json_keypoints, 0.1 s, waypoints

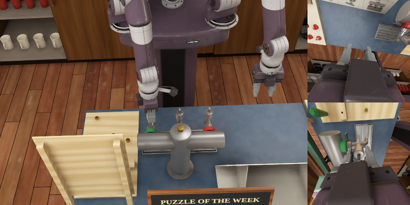R 385 -98 245, 0 -1 -100, -99 -14 1, 39. L 353 316 317, -1 0 -100, -1 -100 0, 44. Base. Camera 1235 -33 1326, -64 -4 -76, 0 100 -5
{"right": {"points": [385.2, -97.5, 364.8, 414.1, -94.3, 244.7, 355.3, -102.4, 245.0]}, "left": {"points": [353.3, 315.4, 437.2, 352.1, 283.7, 317.1, 352.9, 347.4, 317.2]}, "base": [0.0, 0.0, 0.000]}

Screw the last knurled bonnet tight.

{"right": {"points": [385.9, -97.4, 365.6, 409.5, -81.3, 245.3, 360.7, -115.1, 245.9]}, "left": {"points": [352.6, 314.2, 437.3, 351.9, 283.2, 317.1, 352.8, 346.9, 317.6]}, "base": [0.2, 0.1, 0.001]}
